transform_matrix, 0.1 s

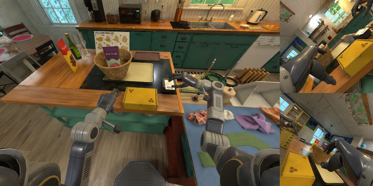R 577 -209 232, 29 76 -58, 28 52 81, 35, tips 15 22 124, 24 71 125, 6 71 125, -10 40 66, -21 39 60. L 441 138 215, 59 -4 -81, -77 27 -58, 96, tips 15 12 123, 24 -104 125, 6 -106 125, -10 -40 66, -21 -39 60. Base. Head 0 49. Camera 111 -1 677, 65 0 -76, 0 -100 0
right matrix: -0.917 0.278 0.286 0.577 0.394 0.517 0.760 -0.209 0.063 0.809 -0.584 0.232; gripper: 0.035; thumb: 0.015 0.022 0.124; index: 0.024 0.071 0.125; middle: 0.006 0.071 0.125; ring: -0.010 0.040 0.066; little: -0.021 0.039 0.060
left matrix: -0.243 -0.770 0.589 0.441 -0.962 0.269 -0.045 0.138 -0.124 -0.578 -0.807 0.215; gripper: 0.096; thumb: 0.015 0.012 0.123; index: 0.024 -0.104 0.125; middle: 0.006 -0.106 0.125; ring: -0.010 -0.040 0.066; little: -0.021 -0.039 0.060
base: 0.000 0.000 0.000
head: 0.000 0.861

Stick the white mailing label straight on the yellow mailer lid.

right matrix: -0.953 0.164 0.255 0.585 0.303 0.509 0.806 -0.230 0.003 0.845 -0.535 0.245; gripper: 0.034; middle: 0.006 0.071 0.126
left matrix: -0.244 -0.771 0.589 0.441 -0.962 0.271 -0.044 0.138 -0.125 -0.577 -0.807 0.215; index: 0.024 -0.105 0.125; middle: 0.006 -0.107 0.125
head: -0.001 0.861
